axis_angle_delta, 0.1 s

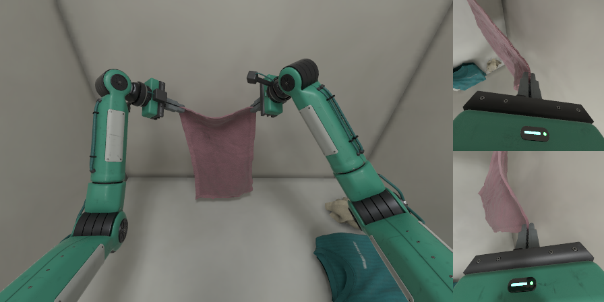R 767 -93 1359, 65 38 -66, 71 0 70, 3. L 771 159 1356, 52 -67 -53, 71 0 70, 3. Base. Head 0 35. Camera 146 0 1627, 81 0 -58, 0 -100 0

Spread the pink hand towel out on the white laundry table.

right position: 0.0 0.0 0.0; rotation: -0.77 0.03 0.64 0.1; gripper: 0.0
left position: 0.0 0.0 0.0; rotation: 0.66 -0.03 -0.75 0.1; gripper: 0.0
base: 0.0 0.0 0.0
head: 0.0 0.1
